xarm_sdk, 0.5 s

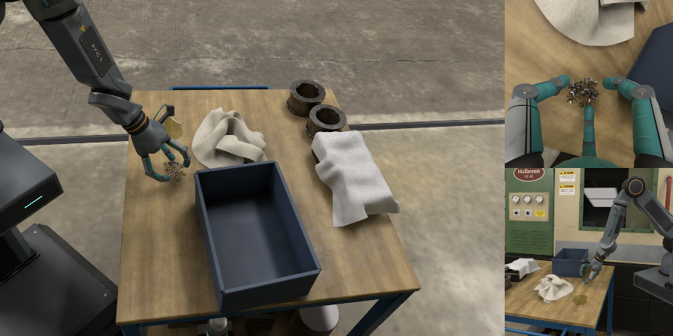R 343 413 863, 43 29 -86, 82 -53 23, 58, tips 0 -41 146, 28 16 146, -32 19 146. Camera 833 -54 1641, -32 58 -75, 80 59 11
arm.set_servo_cartesian([343.0, 413.4, 863.0, 165.1, -27.5, 64.0])
arm.set_gripper_position(345)
arm.move_thumb(0.0, -40.6, 146.3)
arm.move_index(28.0, 16.2, 146.5)
arm.move_middle(-32.3, 19.2, 146.3)

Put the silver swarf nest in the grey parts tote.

arm.set_servo_cartesian([372.7, 406.1, 934.9, 173.0, -35.0, 39.5])
arm.set_gripper_position(257)
arm.move_thumb(0.0, -30.2, 144.3)
arm.move_index(15.8, 9.0, 142.2)
arm.move_middle(-20.0, 11.0, 142.5)
